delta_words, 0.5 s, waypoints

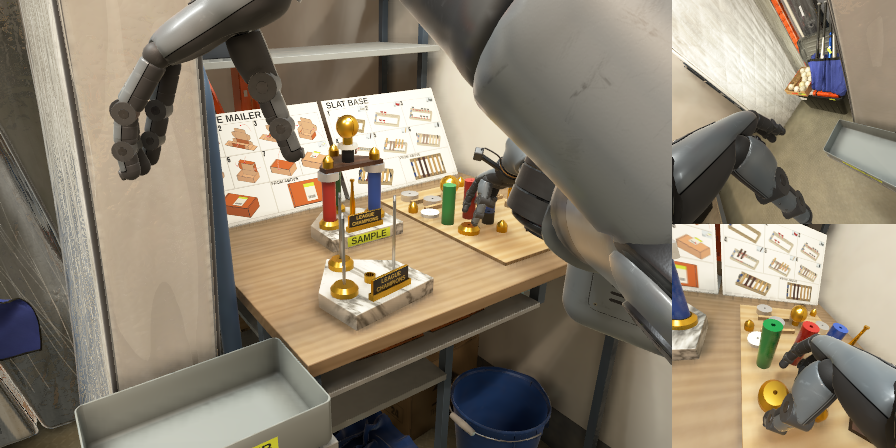R 312 453 1152, -33 94 0, 8 3 100, 43, tips 17 6 123, 27 86 125, 6 44 75, -13 40 66. L -98 101 412, 1 100 1, 100 -1 6, 96, tips 17 13 122, 29 -106 123, 6 -107 125, -18 -107 121. Base. Camera 509, -1 38 93, 100 3 0

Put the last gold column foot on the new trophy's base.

R right 1 down 34 close 1t501500500i500500500m500500500r500500500 B500500500
